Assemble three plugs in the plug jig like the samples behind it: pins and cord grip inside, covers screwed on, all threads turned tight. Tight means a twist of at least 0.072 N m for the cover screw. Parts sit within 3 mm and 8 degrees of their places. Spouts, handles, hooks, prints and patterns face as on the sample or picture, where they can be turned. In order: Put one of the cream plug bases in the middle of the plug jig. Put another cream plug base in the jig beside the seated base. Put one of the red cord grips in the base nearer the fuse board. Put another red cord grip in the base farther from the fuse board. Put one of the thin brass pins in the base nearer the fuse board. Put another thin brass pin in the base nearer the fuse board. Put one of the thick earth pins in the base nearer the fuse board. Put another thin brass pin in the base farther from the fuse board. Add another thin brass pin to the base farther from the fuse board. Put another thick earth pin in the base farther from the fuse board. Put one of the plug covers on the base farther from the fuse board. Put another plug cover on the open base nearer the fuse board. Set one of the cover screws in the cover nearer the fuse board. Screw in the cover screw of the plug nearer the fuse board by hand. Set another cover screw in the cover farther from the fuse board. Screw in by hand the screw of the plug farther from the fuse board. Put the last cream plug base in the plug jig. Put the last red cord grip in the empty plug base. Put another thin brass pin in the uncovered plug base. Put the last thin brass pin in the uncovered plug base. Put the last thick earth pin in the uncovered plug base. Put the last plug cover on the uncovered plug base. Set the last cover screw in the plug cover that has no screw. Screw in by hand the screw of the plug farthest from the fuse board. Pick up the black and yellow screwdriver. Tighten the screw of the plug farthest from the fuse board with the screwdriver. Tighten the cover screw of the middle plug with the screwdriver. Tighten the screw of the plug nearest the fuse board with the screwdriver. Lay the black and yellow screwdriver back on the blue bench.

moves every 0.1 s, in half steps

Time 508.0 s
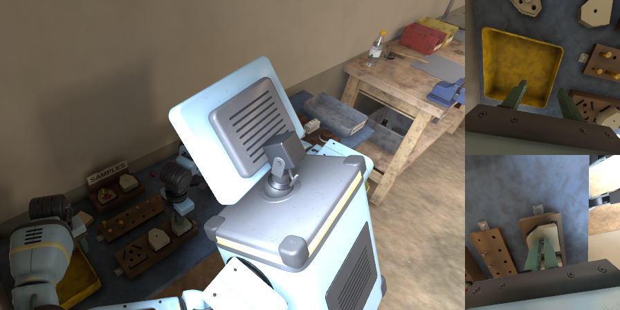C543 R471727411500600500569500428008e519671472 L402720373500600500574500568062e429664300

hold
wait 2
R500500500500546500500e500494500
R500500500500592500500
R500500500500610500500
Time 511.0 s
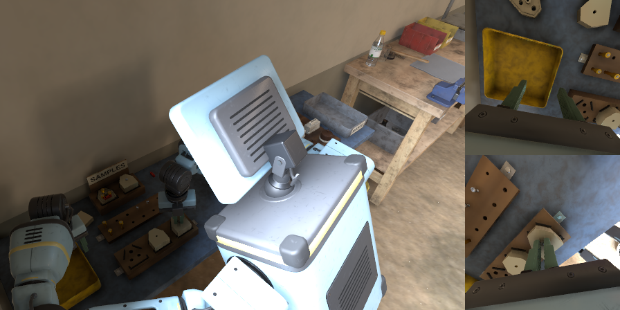C543 R471727411500600500600500507008e519666471 L402720373500600500574500568062e429663300

R500502500500602500510
R500500500500564500507e500492500
R500500500500524500500
hold
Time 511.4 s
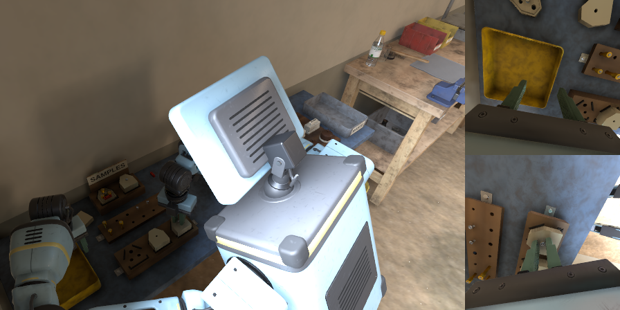C543 R471727411500600500595500468015e519666471 L402720373500600500574500568062e429664300

R500500500500492500500
R500500500500452500500
R500500500500412500500
R500500500498394501500
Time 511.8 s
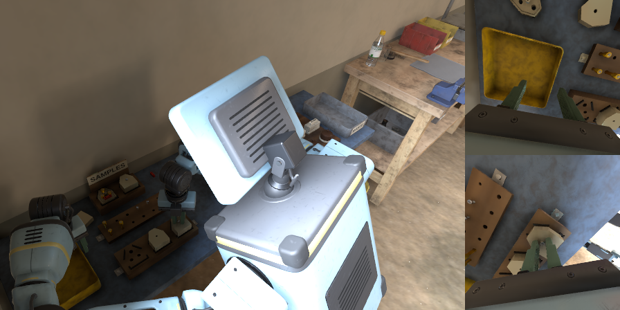C543 R471727411500600500600500501015e519667471 L402720373500600500574500568062e429664300

R500500500498390501500e501500502
R500500500500390500500
R500500500501390502500
R500500500501390502500
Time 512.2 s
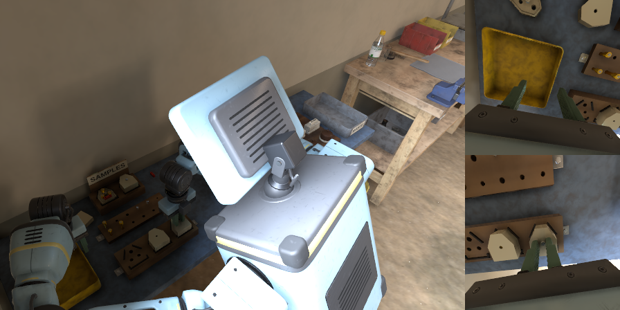C543 R471727411500600500559500581015e519668472 L402720373500600500574500568062e429664300

R498500501500390500500e500500500
R500500500500388500500
R500500500500388500500
R500500500500390500500
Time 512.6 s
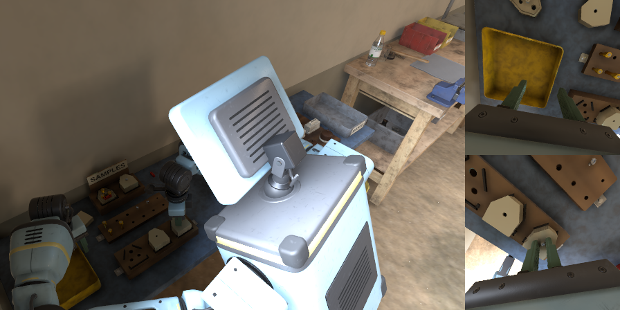C543 R471727411500600500480500598015e519668472 L402720373500600500574500568062e429664300

R500500500500390500500e500498500
R500500500500390500500
R500500500501390502500
R500500500498390501500
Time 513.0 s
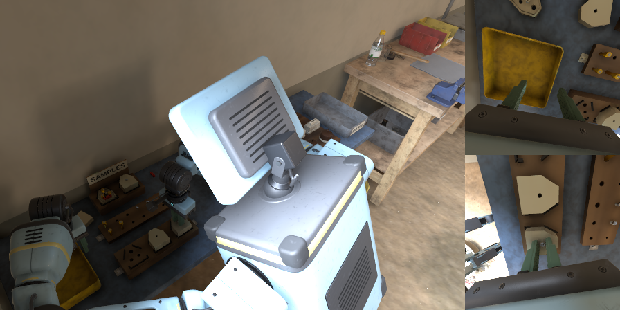C543 R471727411500600500415500552015e519669471 L402720373500600500574500568062e429664300

R500500500500388500500e501500502
R500500500500390500500
R500500500501390502500
R500500500500390500500e501500502
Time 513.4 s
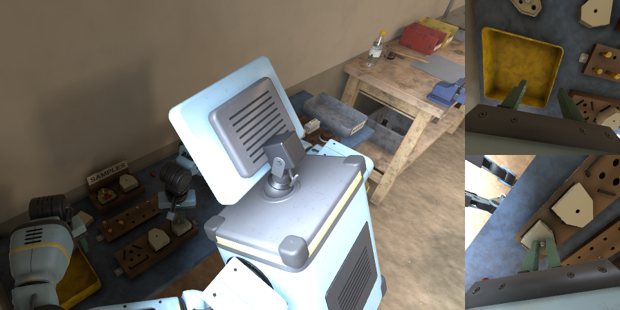C543 R471727411500600500404500472015e519670472 L402720373500600500574500568062e429664300

R500500500500390500500
R500500500498388501500
R500500500498388501500e501500502
R500500500501390502500
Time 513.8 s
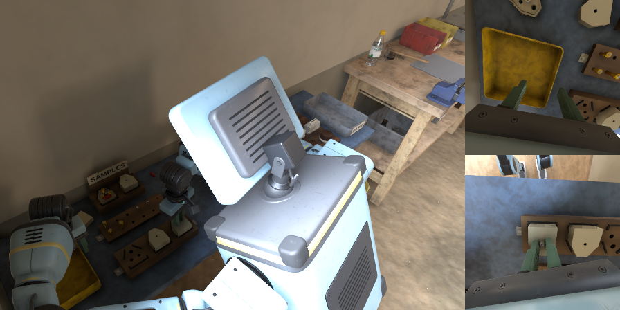C543 R471727411500600500447500415015e519670472 L402720373500600500574500568062e429664300

R500500500501390502500
R500500500500390500500
R500500500500390500500e500498500
R500500500500390500500
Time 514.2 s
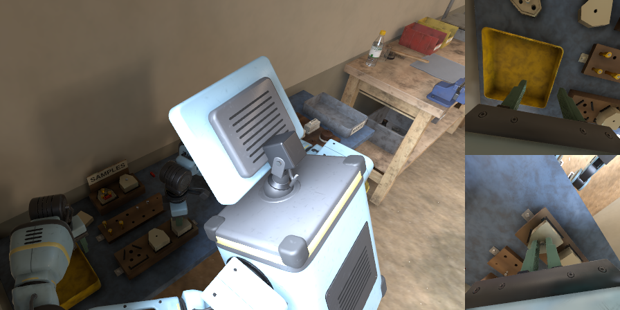C543 R471727411500600501535500407015e519671472 L402720373500600500574500568062e429664300

R500500500498396501500
R500500500498434501500
R500500500
hold
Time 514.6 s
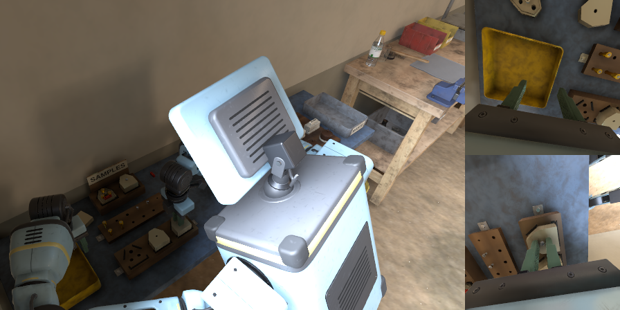C543 R471727411500600500569500428015e519671472 L402720373500600500574500568062e429664300

R500500500500500500485
hold
hold
hold
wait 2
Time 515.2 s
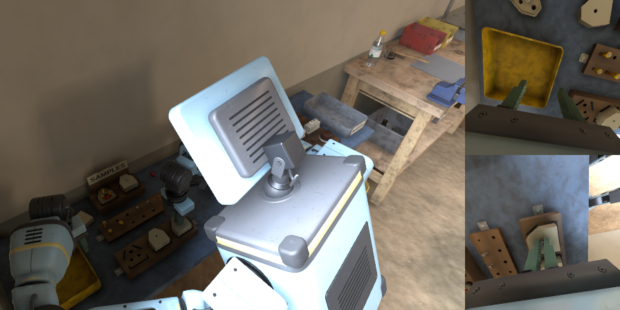C543 R471727411500600500569500428008e519671472 L402720373500600500574500568062e429664300

R500500500502546499500e499492498
R500500500502592499500
R500500500500610500500
R500500500500610500500e500498500
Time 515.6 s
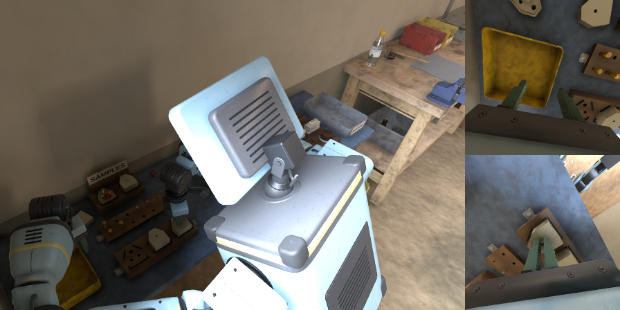C543 R471727411500600500522500402008e519671472 L402720373500600500574500568062e429664300

R500500500499610498500
R499500498499610498500e500496500
R499500498500612500500
R499500498500612500500
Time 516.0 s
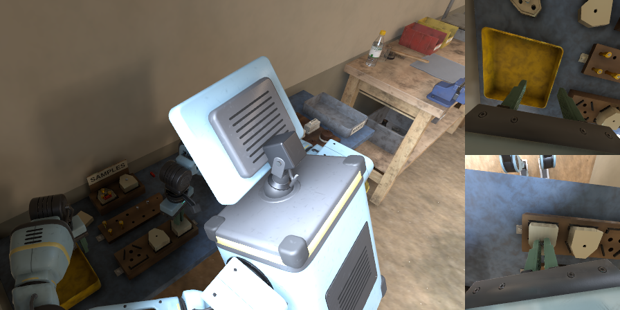C543 R471727411500600500452500412008e519670472 L402720373500600500574500568062e429664300

R502500499500610500500e500496500
R500502497499610498500
R499500498499610498500
R499500498499610498500e500496500
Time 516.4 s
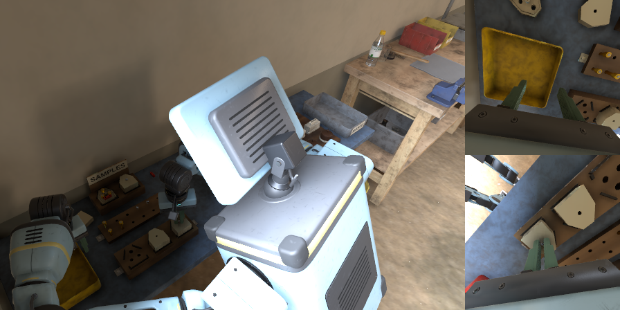C543 R471727411500600500401500487008e519670472 L402720373500600500574500568062e429664300

R499502498500610500500
R499502498500612500500
R499502498500610500500e500498500
R499502498500610500500
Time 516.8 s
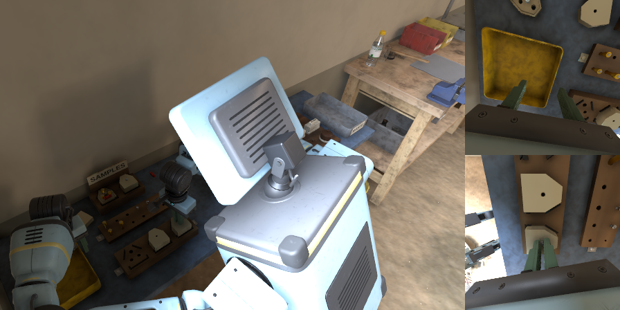C543 R471727411500600500423500564008e519669472 L402720373500600500574500568062e429664300

R499502498500610500500
R499502498498612501500e501498502
R499502498498612501500
R497500500500610500500
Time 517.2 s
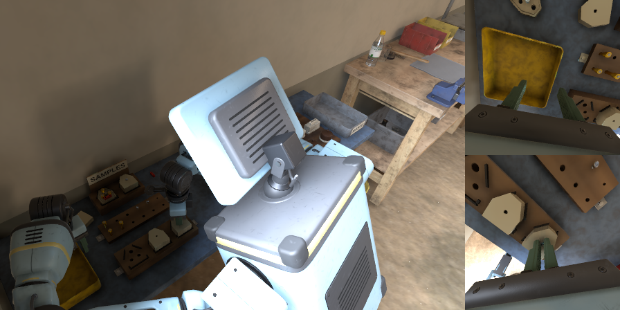C543 R471727411500600500495500600008e519668472 L402720373500600500574500568062e429664300

R497500500499610498500e499498498
R497502500500610500500
R497502500500610500500e501496502
R497502500498612501500
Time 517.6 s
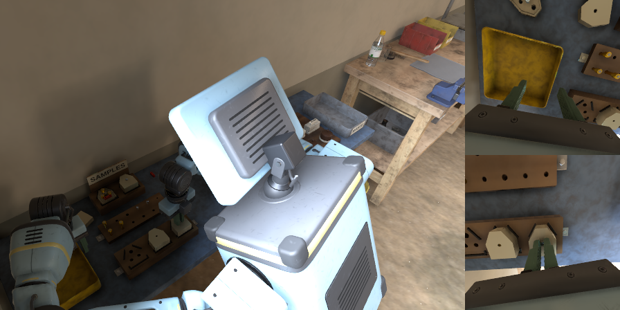C543 R471727411501600500570499571008e519668471 L402720373500600500574500568062e429664300

R497500500498612501500
R498500501500610500500e502490499
R498500501500610500500
R500502500500604500510
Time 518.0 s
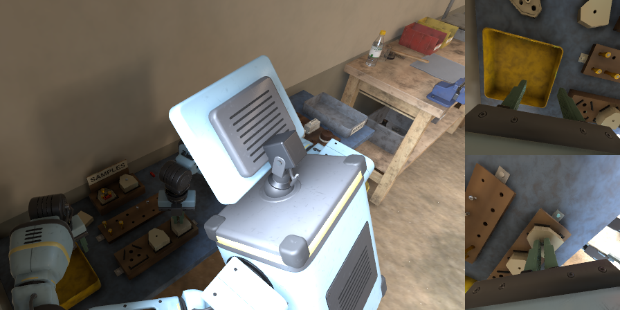C543 R471727411500600500600500496008e519666471 L401720373500600500574500568062e429663300

R500502500500564500507
R500500500500522500500
R500500500500504500500
R500500500500492500500
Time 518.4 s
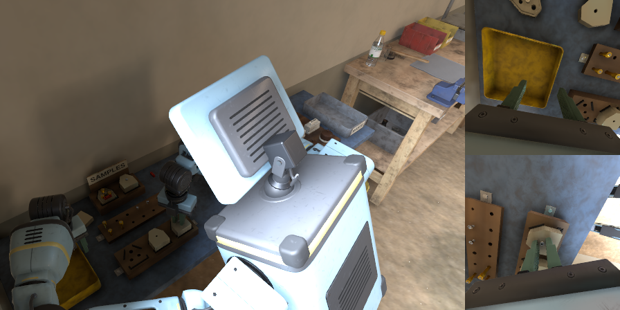C543 R471728411500600500595500468015e519667471 L402720373500600500574500568062e429663300

R500500500500454500500
R500500500500414500500e500496500
R500500500501396502500
R500500500501392502500
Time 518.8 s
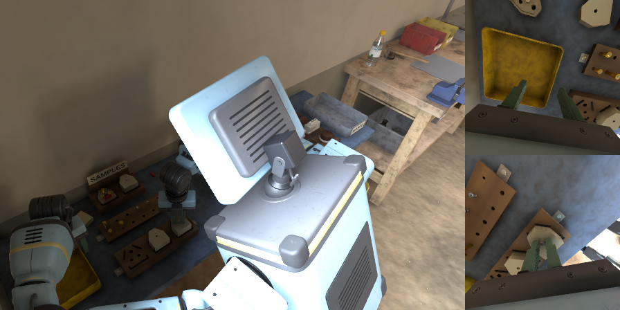C543 R471728411500600500598500520015e519667471 L402720373500600500574500568062e429664300

R500500500500390500500
R500500500500390500500e500500500
R500500500500390500500
R500500500500390500500
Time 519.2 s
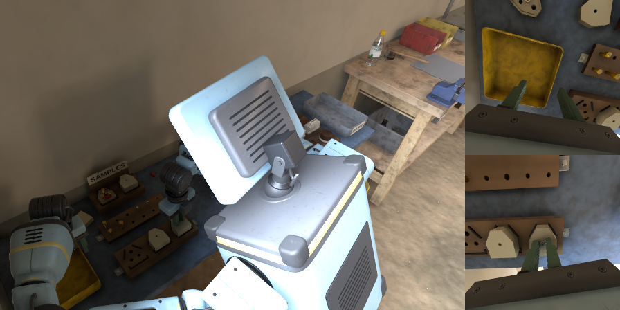C543 R471727411500600500552500586015e519668471 L402720373500600500574500568062e429664300

R500500500500392500500
R500500500500392500500e500500500
R500500500500392500500
R500500500500390500500
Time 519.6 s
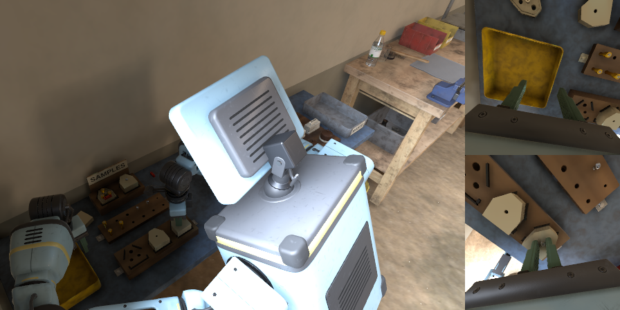C543 R471728411500600500474500596015e519669471 L402720373500600500574500568062e429664300

R500500500500390500500
R500500500500392500500e500498500
R500500500498392501500
R500500500498390501500
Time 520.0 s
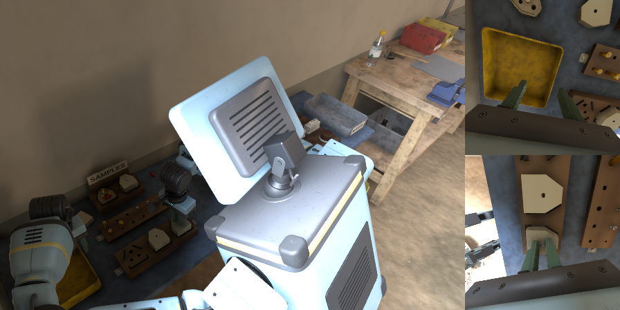C543 R471728411500600500412500547015e519669472 L402720373500600500574500568062e429664300

R500500500501390502500e500500500
R500500500501392502500
R500500500500392500500
R500500500500390500500e500500500
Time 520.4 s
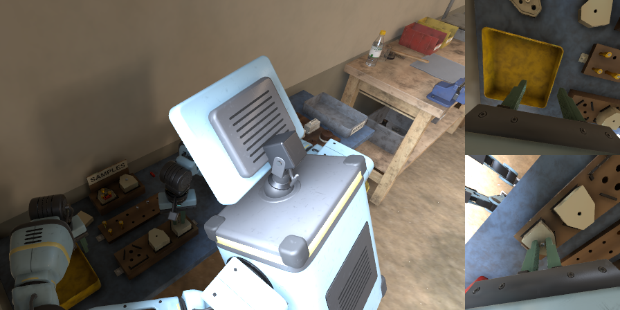C543 R471728411500600500405500468015e519670472 L402720373500600500574500568062e429664300

R500500500500390500500
R500500500500392500500
R500500500498392501500e501500502
R500500500500390503500
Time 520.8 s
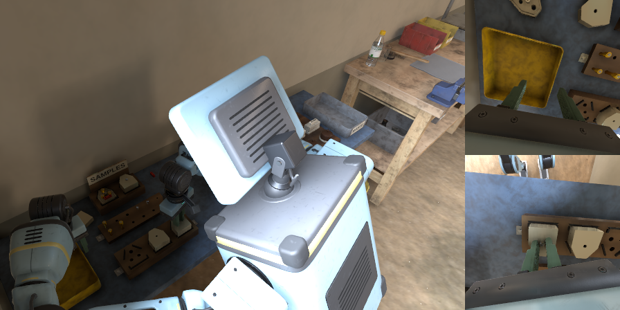C543 R471728411501600500450500414015e519670472 L402720373500600500574500568062e429664300

R500500500501390502500
R500500500500392500500
R499500498500392500500e500500500
R498500501500398500500
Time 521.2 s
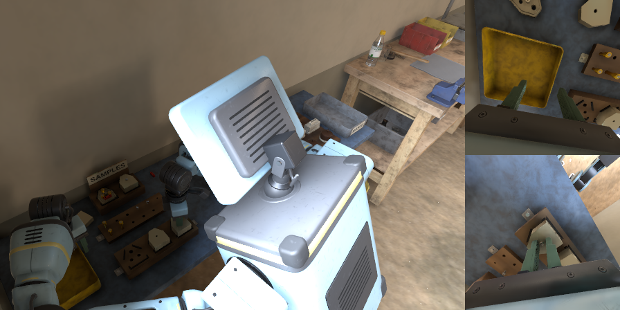C543 R471728411500600500538500408015e519671471 L402720373500600500574500568062e429664300

R500500500500436500500
R500500500498476501500
hold
R500500500500500500485
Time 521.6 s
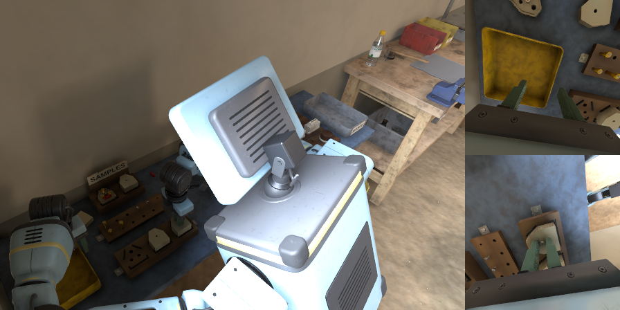C543 R471727411500600500564500423015e519671472 L402720373500600500574500568062e429664300

hold
hold
hold
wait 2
R500500500500546500500
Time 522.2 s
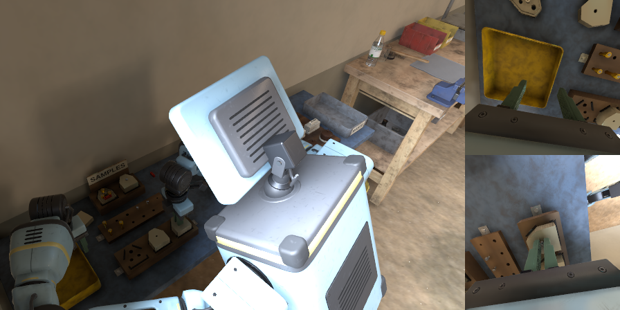C543 R471727411500600500563500423008e519671472 L402720373500600500574500568062e429664300

R500500500500592500500e500494500
R500500500500608500500
R500500500499608498500
R500500500499608498500e500498500
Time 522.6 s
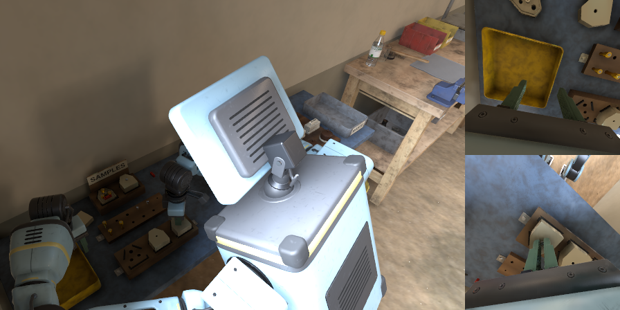C543 R471728411500600500495500400008e519671472 L402720373500600500574500568062e429664300

R500500500500608500500
R502500499502608499500
R500500497499608498500e499496498
R500500497499608498500
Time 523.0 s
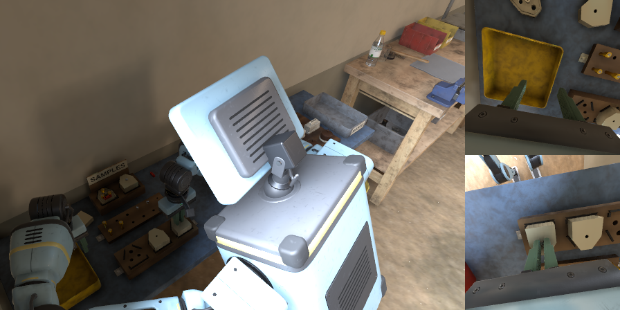C543 R471728411500600500424500435008e519670472 L402720373500600500574500568062e429664300

R500500497499608498500
R500500497500608500500e500498500
R499500498500610500500
R500500497499610498500
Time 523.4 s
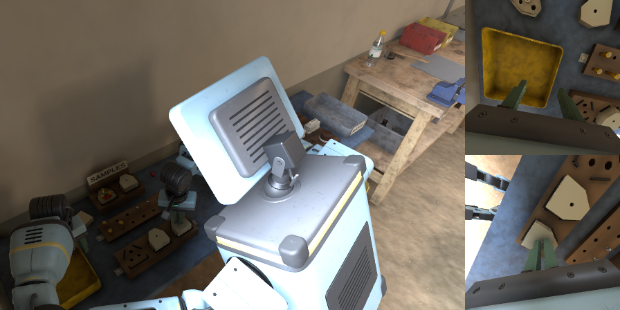C543 R471728411500600501401500511008e519670472 L402720373500600500574500568062e429664300

R499500498499608498500e500496500
R499500498498608501500
R499500498500608500500
R499502498500608500500e500496500
